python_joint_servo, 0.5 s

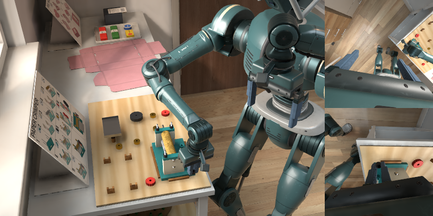R joints 70 19 -96 97 -109 92 6, 385 -69 62, -6 -21 -98, 97 -26 0, 13. L joints 138 44 -107 96 -55 104 -129, 405 218 478, 0 0 -100, 0 -100 0, 110. Torso joints 414. Base. Camera 1103 657 1065, -51 -63 -58, -75 66 -4
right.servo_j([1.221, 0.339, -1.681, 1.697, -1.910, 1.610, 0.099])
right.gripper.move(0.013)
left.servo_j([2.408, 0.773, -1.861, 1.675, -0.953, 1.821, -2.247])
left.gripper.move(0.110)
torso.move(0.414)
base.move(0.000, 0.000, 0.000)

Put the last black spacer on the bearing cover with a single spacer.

right.servo_j([1.355, 0.491, -1.577, 1.877, -1.764, 1.743, 0.084])
right.gripper.move(0.006)
